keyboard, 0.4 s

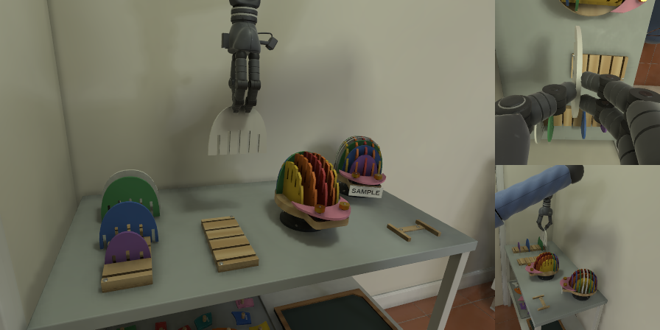R -12 91 736, 0 100 -4, 32 -4 -95, 0, tips 0 -11 176, 15 11 178, -15 11 178. Camera 1216, 2 32 95, 100 -5 0

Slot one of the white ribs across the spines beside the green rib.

> d108 r25 w23
